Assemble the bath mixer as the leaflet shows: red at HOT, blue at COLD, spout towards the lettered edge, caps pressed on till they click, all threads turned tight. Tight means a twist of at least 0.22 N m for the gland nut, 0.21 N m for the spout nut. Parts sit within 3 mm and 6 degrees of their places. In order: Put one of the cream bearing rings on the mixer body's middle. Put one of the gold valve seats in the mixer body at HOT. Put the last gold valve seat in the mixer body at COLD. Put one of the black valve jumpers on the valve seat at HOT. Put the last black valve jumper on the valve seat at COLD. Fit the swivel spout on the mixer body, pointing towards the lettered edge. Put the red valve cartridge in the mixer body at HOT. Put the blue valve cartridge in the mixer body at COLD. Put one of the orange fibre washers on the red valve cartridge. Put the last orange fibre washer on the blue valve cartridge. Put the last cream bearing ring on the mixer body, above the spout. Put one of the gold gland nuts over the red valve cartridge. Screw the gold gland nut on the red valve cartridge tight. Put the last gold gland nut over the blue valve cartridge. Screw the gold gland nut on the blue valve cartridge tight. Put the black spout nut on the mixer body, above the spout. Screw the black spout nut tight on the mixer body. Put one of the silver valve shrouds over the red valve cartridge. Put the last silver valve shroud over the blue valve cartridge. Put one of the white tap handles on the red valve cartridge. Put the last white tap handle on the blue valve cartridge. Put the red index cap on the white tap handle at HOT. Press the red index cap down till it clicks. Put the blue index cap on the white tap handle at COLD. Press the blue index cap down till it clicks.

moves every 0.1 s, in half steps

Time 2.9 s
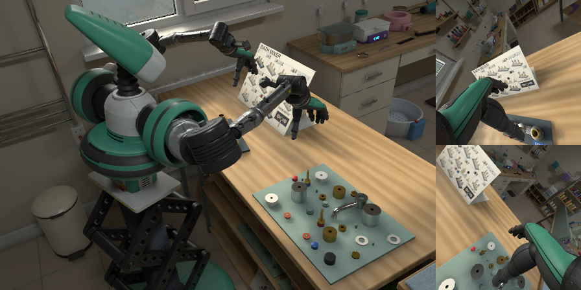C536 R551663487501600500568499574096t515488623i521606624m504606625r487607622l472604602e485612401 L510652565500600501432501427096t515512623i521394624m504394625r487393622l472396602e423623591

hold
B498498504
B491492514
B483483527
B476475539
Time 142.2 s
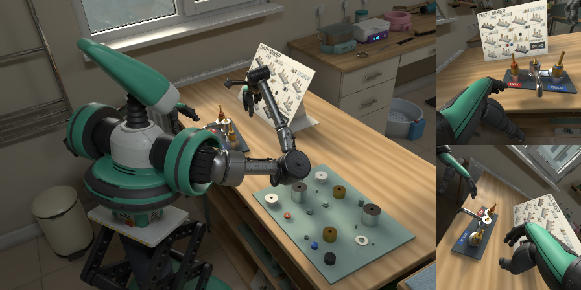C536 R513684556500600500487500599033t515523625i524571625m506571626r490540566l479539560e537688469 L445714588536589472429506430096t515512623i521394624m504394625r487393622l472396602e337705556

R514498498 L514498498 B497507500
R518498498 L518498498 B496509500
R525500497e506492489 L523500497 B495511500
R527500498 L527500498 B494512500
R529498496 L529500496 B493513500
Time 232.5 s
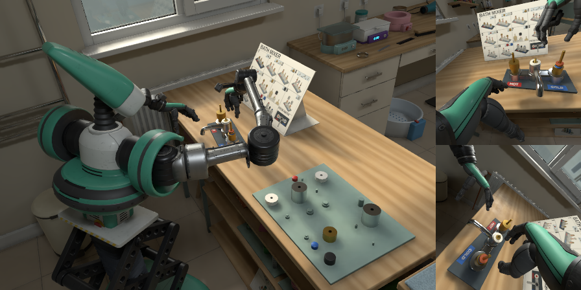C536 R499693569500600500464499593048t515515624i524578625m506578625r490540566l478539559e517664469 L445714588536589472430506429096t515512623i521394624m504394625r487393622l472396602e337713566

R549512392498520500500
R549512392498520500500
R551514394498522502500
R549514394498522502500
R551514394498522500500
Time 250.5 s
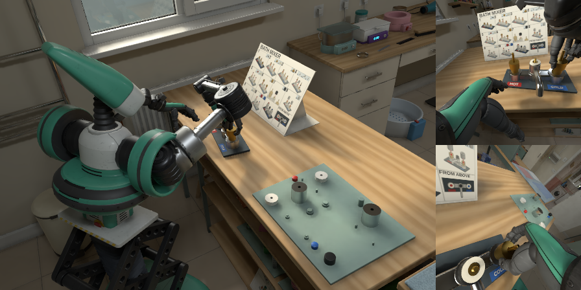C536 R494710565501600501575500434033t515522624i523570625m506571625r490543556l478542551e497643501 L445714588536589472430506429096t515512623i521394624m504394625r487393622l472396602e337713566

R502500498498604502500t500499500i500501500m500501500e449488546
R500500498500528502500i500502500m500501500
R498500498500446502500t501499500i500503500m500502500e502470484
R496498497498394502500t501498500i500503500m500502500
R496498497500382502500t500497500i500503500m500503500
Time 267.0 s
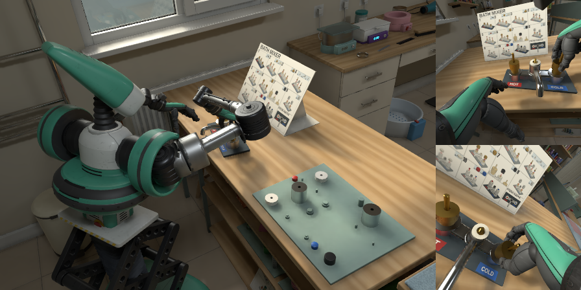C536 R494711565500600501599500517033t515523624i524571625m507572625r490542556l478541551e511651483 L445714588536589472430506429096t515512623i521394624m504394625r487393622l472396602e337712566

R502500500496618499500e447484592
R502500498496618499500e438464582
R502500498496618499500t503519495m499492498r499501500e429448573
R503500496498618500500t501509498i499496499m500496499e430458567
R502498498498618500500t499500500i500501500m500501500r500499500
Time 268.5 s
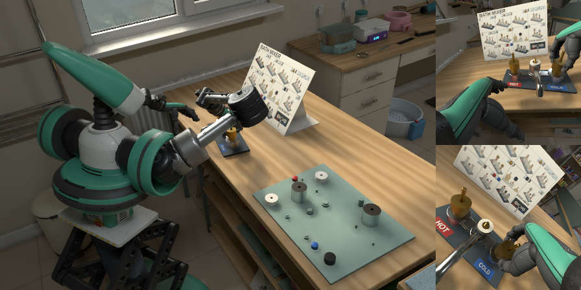C536 R494711565500600500583500556041t515519624i524574625m506575625r491541557l478541552e508636480 L445714588536589472430506429096t515512623i521394624m504394625r487393622l472396602e336712566

R498498498502384500500
R498498500502384502500l500500502
R500498500502392502500r500500502
R502498500504404503500l500500502
R504498501504414503500
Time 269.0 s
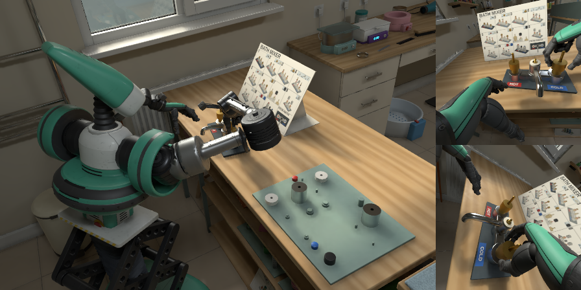C536 R493711564501600499506501600043t515518624i524575625m506576625r490541563l478540555e515644461 L445714588536589472430506429096t515512623i521394624m504394625r487393622l472396602e336713566

R504498501502416502500e512550487 Le500502500
R504498503502414500500l501500501e512564504
R504500501500412502500r500500502l501499502e510572517
R504500501500402502500i500500501l501499503
R502504498500390502500t500503500i500498501m500498501r500499503l501499503
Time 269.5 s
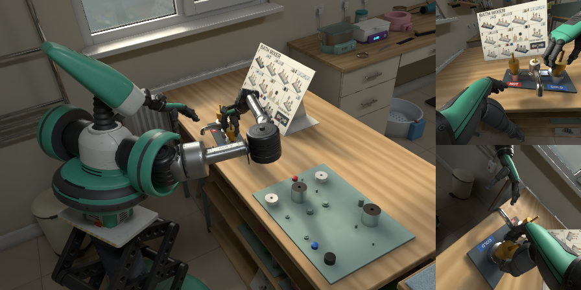C536 R494711564501600500433501575042t515518624i524575625m506576625r490541565l479539558e517658464 L445714588536589472430506429096t515512623i521394624m504394625r487393622l472396602e336713566

R502498502502382502500t500505500i500496500m500496500
R500500502500388502500i500494500m500496500l500500501
R498500502500426502500t500504500i500499500m500499500
R498498500500468500500t499500500i499500500
R500498498t499509498i499497499m500497499r500501499l500500499
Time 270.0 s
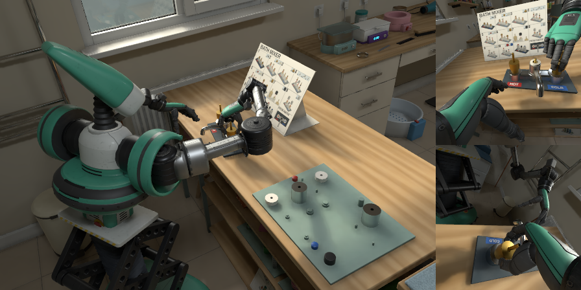C536 R494711565500600501402499520037t516521625i524573626m506573625r490540566l479539560e513663480 L445714588536589472430506429096t515512623i521394624m504394625r487393622l472396602e337713566

Rt500516496i499492498m500493498r500500497l501500497
Rt501520495i499490498m500490497
R498500500498522500500t502523493i499488497m499489496r500500497l501500497
R498498500500558500500t502524493m499489496r500500497l501500497
R500498500500588498500t502525492i499488497m499488496r500500497e521486420
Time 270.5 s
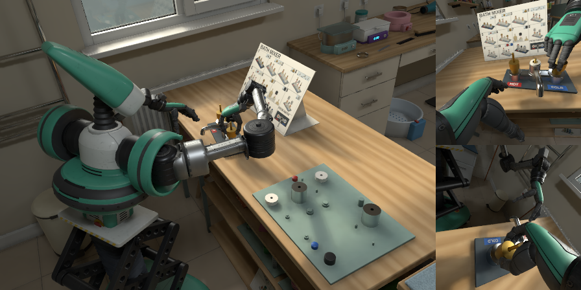C536 R494711564500600500410500544032t516523624i524571625m506572624r490540562l479539555e515663476 L445714588536589472430506429096t515512623i521394624m504394625r487393622l472396602e337713566

R500498500500598500500m500489497r500500497l500500498
R498498500500600500500t502525493m500488497r500500497l500500498
R498498500502600500500e506472438
R498498500502598500500r500501498l500501498
R498498500500594500500
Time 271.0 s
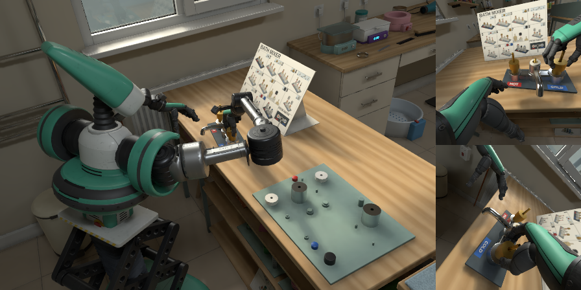C536 R494711564500600500473500596032t515524624i524570625m506572625r490540558l479540552e517657460 L445714588536589472430506429096t515512623i521394624m504394625r487393622l472396602e336712566

R498498500500584502500
R500498500500562500500r499501499l500501499
R500498500500542500500
R500498500500532500500
R500498500500532500500t506525492r500501499l500501499
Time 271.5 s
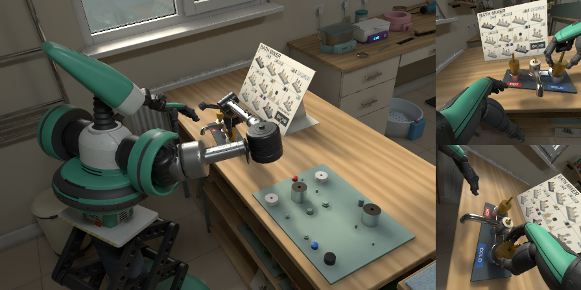C536 R494711565500600501518499598032t513524624i525570625m507572625r490541557l478541551e517655459 L445714588536589472430506429096t515512623i521394624m504394625r487393622l472396602e336712566

R500498500498532500500
R500498500498532500500e498488516
R500498498500532500500
R500498498500530500500t508525492i497488497m499487495r500501499
R500498498498522500500
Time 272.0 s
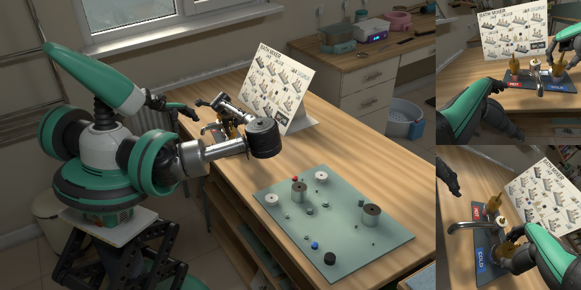C536 R494711565500600501543499590032t514524624i524570625m507573625r490542556l478542550e517653463 L445714589536589472430506429096t515512623i521394624m504394625r487393622l472396602e337713566

R500498498498514500500
R502498498500512500500
R502498498500512500500
R502498498500512500500
R502498498500512500500
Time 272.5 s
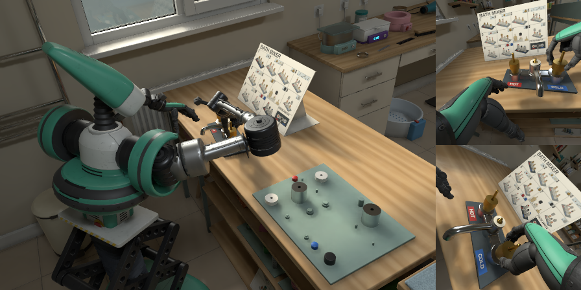C536 R494711565500600501551500586032t515524624i524570625m507573625r490543556l478542550e516653465 L445714588536589472430506429096t515512623i521394624m504394625r487393622l472396602e337713566

R500498498500498500500
hold
hold
hold
hold
R500498498500514500500
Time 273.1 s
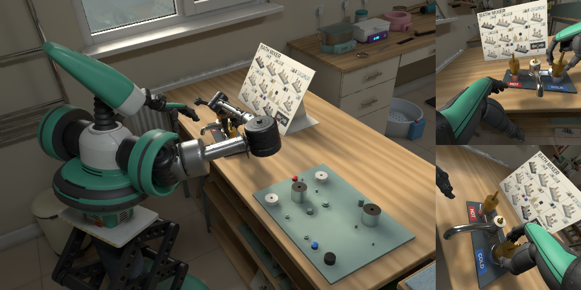C536 R494711565500600501549500587032t515525624i524571625m506573625r490543556l478542550e516653464 L445714588536589472430506429096t515512623i521394624m504394625r487393622l472396602e337713566

R500498498500528500500
R500500500500536500500t507524493m499486496
R502500498500536500500
R502498498500526500500
hold
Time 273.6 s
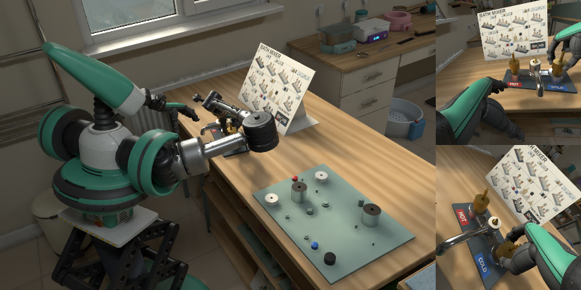C536 R493711565500600501568499574032t515524624i524570625m506573625r490543556l478542550e515652470 L445714589536589472430506429096t515512623i521394624m504394625r487393622l472396602e337713566

hold
hold
R500498498500500500500
Rt509524492m499485495
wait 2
R500498498500500500500
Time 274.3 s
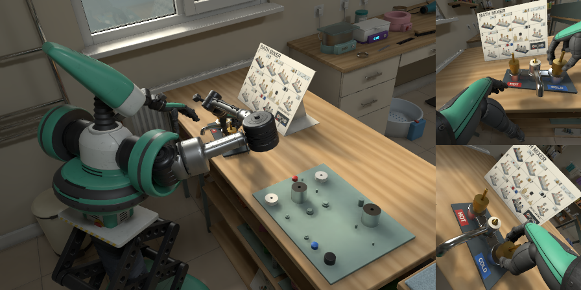C536 R493711565500600501568499574032t515524624i524570625m506573625r490543556l478542550e515652470 L445714588536589472430506429096t515512623i521394624m504394625r487393622l472396602e337713566

hold
hold
hold
R500498498500492500500t506517496i498492498m499489497
R503498496498480500500t502505499i500498499m500497499
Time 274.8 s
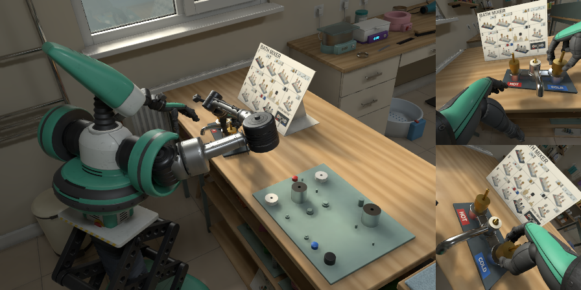C536 R493711565500600501564499577032t516524624i524570625m506573625r490543556l478542550e516652469 L445714588536589472430506429096t515512623i521394624m504394625r487393622l472396602e337713566

R503498496500472500500t500499500i500501500m500501500
R502496498500474500500t499499500i500501500m500502500
R500478498500482500500t498498500i500501500m500502500
R500456500t499498500i500502500m500503500
R500430500t499493500i500506500m500506500r500499502l500499501
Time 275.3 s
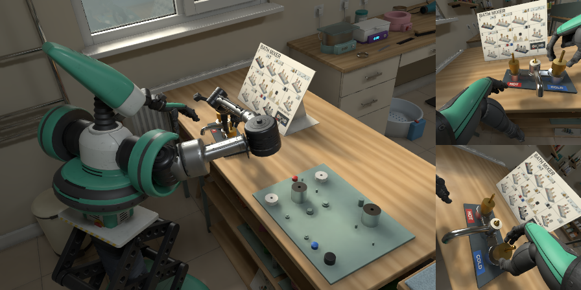C536 R494706565500600500552500586039t516521624i524573625m506577625r490543556l478542550e516653465 L445714588536589472430506429096t515512623i521394624m504394625r487393622l472396602e337713566

R501416496m500504500r500499504l501497503e495468489 Le500500500
R512420469m500501500r500498507l500499504
R526438439500502500500t500502500i500497500m500497500r500498509l501499508
R538468410t500504500m500495500
R542494397500502500500t500505500i500499500m500499500r500500503
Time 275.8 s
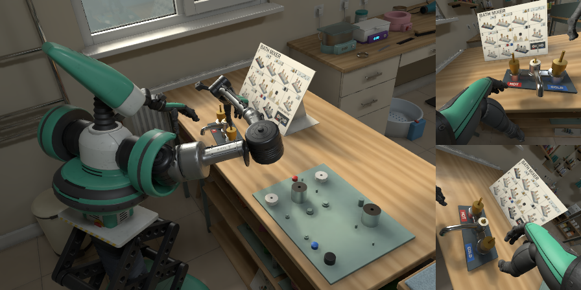C536 R499691552500600501552499585042t515518624i524575625m506576625r490540566l479539559e516650453 L445714588536589472430506429096t515512623i521394624m504394625r487393622l472396602e337713566

R545508391t501512499i499496500m500495499r500501498l500500499
R545514391498502500500t500502500i500499500m500498500r500501500l500500501
R545514391498502500500t500498500r500500501
R545514391498504500500i500501500
R545514391
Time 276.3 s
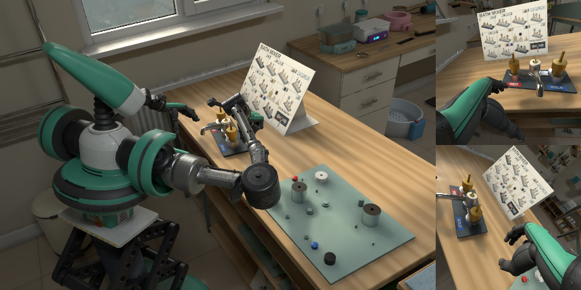C536 R510694525500600501554499584039t515520624i524574625m506574625r490540566l479539560e510663423 L445714588536589472430506429096t515512623i521394624m504394625r487393622l472396602e337713566

R545516391498504500500e435562402
R547514391
R545514393498502500500
R545514393498504500500
R545514393e417552444
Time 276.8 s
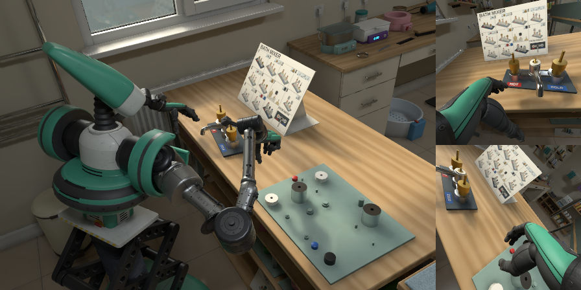C536 R521698498500600501556499583039t515520624i524574625m506574625r490540566l479539560e492677400 L445714588536589472430506429096t515512623i521394624m504394625r487393622l472396602e337713566

R547514391498504500500
R547514393
R547514391498504500500e427532470
R545514393498504500500e436530479
R545512393498504500500e446524485
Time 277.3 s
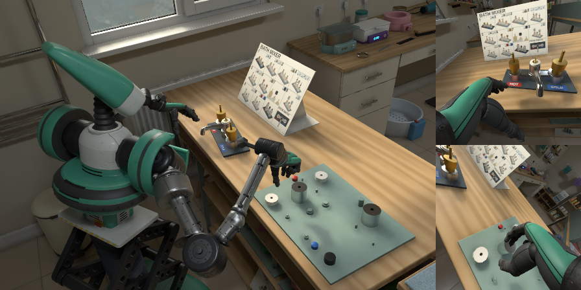C536 R533702471500600501559499581039t515520624i523574625m506574625r490540566l479539560e472687391 L445714588536589472430506429096t515512623i521394624m504394625r487393622l472396602e337713566

R547514391e453516488
R547514391498504500500e461512491
R545514391e471508494
R545514393498504500500e482506498
R545512393e488504498
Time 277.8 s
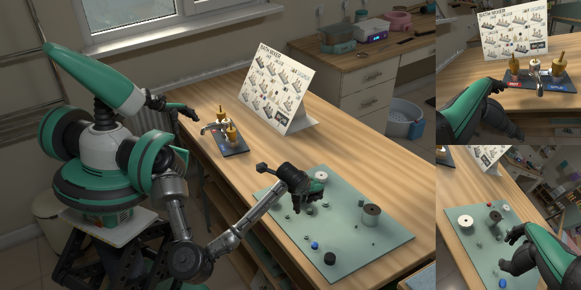C536 R544706444500600500561500580039t515520624i523574625m506574625r490540566l479539560e463691389 L445714588536589472430506429096t515512623i521394624m504394625r487393622l472396602e337713566

R547512393498502500500e496502499
R545514391498502500500
R545520395498504500500
R541524405
R532534426
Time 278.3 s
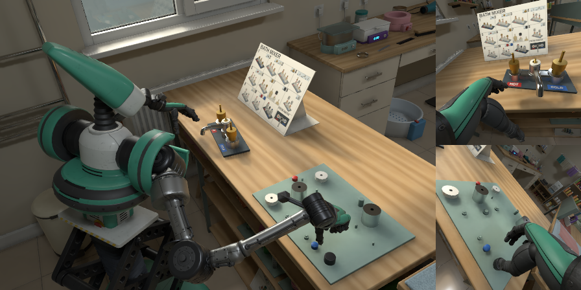C536 R555711418500600500562500578039t515520624i523574625m506574625r490540566l479539560e464690389 L445714588536589472430506429096t515512623i521394624m504394625r487393622l472396602e337713566

R521540448
R512542473
R503536490e495516505
R500522498
hold
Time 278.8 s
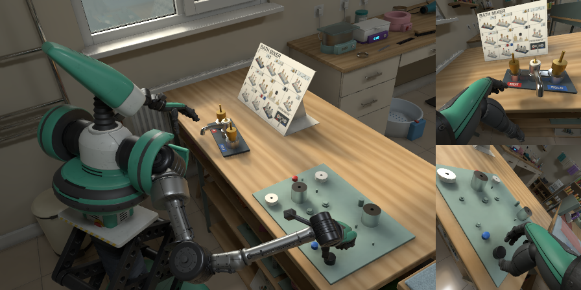C536 R557719413500600500562500578039t515520624i523574625m506574625r490540566l479539560e464692390 L445714588536589472430506429096t515512623i521394624m504394625r487393622l472396602e337713566

hold
hold
R499506504
R497516506
R497530504
R500536500t500503500i500498500m500497500
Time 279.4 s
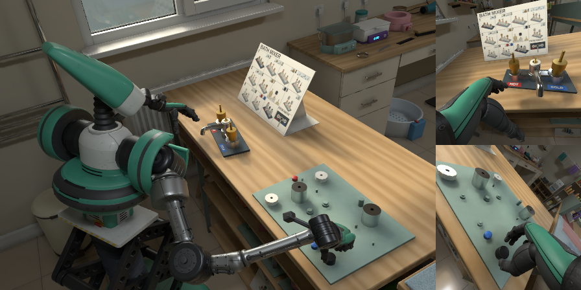C536 R557723414500600500562500578039t515520624i523574625m506574625r490540566l479539560e463693390 L445714588536589472430506429096t515512623i521394624m504394625r487393622l472396602e337713566

R500532498t500505500i500496500m500495500
R500518500i500496500m500495500
R500508500500502500500t500504500i500496500m500495500
Rt500504500i500496500m500495500
Ri500496500m500495500
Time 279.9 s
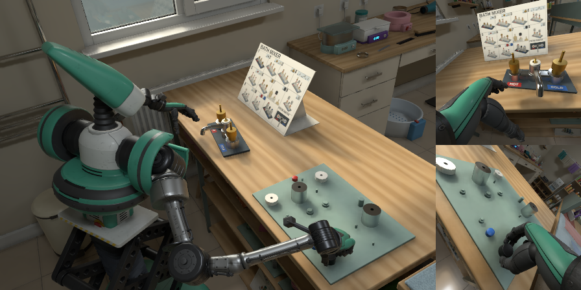C536 R557727414500600500563500578027t515525624i523568625m506567626r490540566l479539560e462694390 L445714588536589472430506429096t515512623i521394624m504394625r487393622l472396602e337713566

Rt500499500i500496500m500500499
Ri500495500m500501499
Rt500504499i500499500m500497499l500500499
Rt501511498i500499499m500494499r500500498l500500498
Rr500500497l501500497
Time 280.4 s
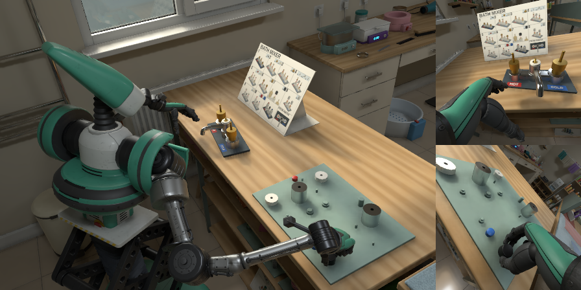C536 R557727414500600500563500578025t516526624i524566625m506566625r490540565l479539559e462694390 L445714588536589472430506429096t515512623i521394624m504394625r487393622l472396602e337713566

Rt501511498i499497499
R498492500500498500500t500510498i499495499m500494498r500500497l501500497
R498480502r500500497
R497466510t500510498r500500497l500500498
R491460521500498500500t500511497r500500497l500500498
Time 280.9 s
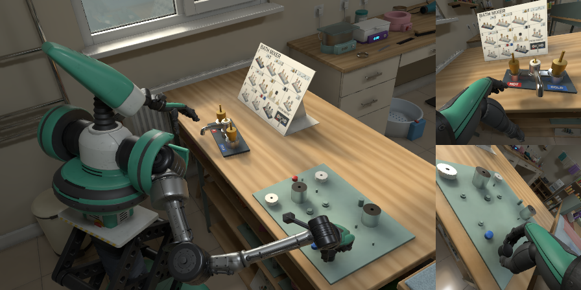C536 R556722415500600500562500578025t516526624i524566625m506566625r490540561l479540555e463693390 L445714588536589472430506429096t515512623i521394624m504394625r487393622l472396602e337713566

R482458542500496500500l500500498
R473462567502492500500m500493498r500501497l500501498e496502499
R466466588502490500500l500501498e496506501
R460472602500488500500t500512497e498506502
R457476605500488500500t501513497i499494499m499492497r499501498l500501499e502500500
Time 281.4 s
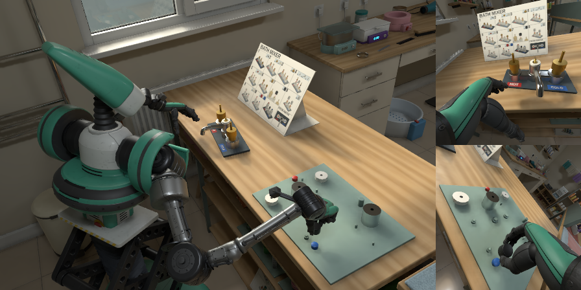C536 R549714434501600499556500583024t516527624i524566625m507566626r491541558l479541552e462692390 L445714588536589472430506429096t515512623i521394624m504394625r487393622l472396602e337713566

R455478607502486500500t501514497l500501499e508498501
R455478607502486500500e516500504
R457478607502484500500i499494498r500502499e525494505
R457480605502484502500e533490507
R455478607502484502500e541488510
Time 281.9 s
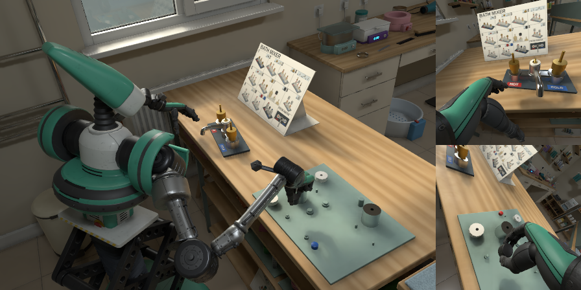C536 R538709461500600500545500589024t516527624i523566625m506565625r490543556l478542551e467691390 L445714588536589472430506429096t515512623i521394624m504394625r487393622l472396602e337713566

R455478605500484500500e547486512
R455478605500482500500e554480515
R457478605502482500500e562478523
R457478607502482500500e567474527
R457478607502482500500e572468534
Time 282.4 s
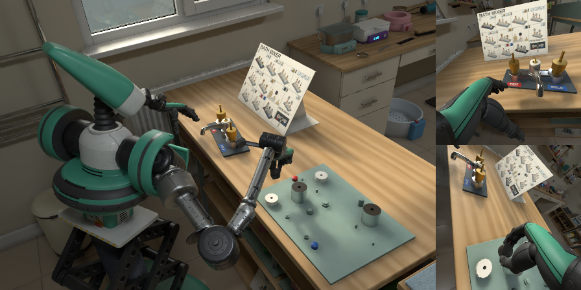C536 R527703487500600499531500595024t516527624i523566625m506565625r490543556l478542551e481686395 L445714588536589472430506429096t515512623i521394624m504394625r487393622l472396602e337713566

R455478605502480500500e573464540
R455480605502480500500
R457476605502482500500
R457478605502482502500
R457478605502482500500t500514496
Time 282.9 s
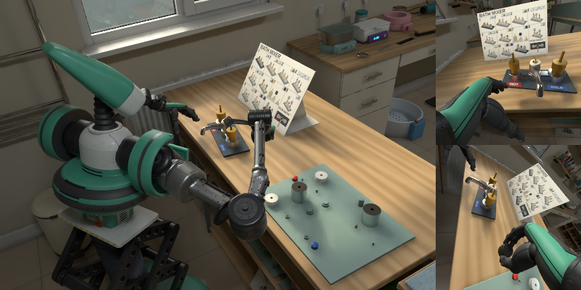C536 R516698514500600500515500599024t516527624i523566625m506565625r490543556l478542551e500674408 L445714588536589472430506429096t515512623i521394624m504394625r487393622l472396602e337713566

R457478605502482500500
R457478605502482500500
R457478605502482500500
R457478607502484500500
R457478607502484500500e527438601
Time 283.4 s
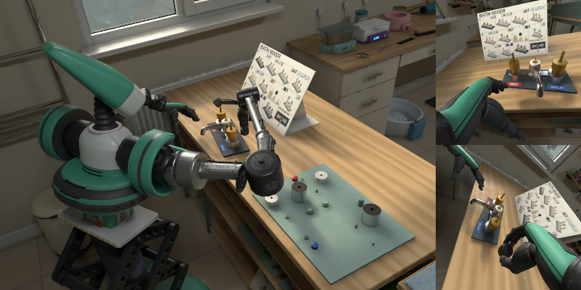C536 R505692540500600500500500600024t516527624i523566625m506565625r490543556l478542551e513658431 L445714588536589472430506429096t515512623i521394624m504394625r487393622l472396602e337713566

R459478607502484500500
R459476605502486500500
R459476605502486500500
R459478605502488500500t499513497m500492497
R459482607502488500500e485468607
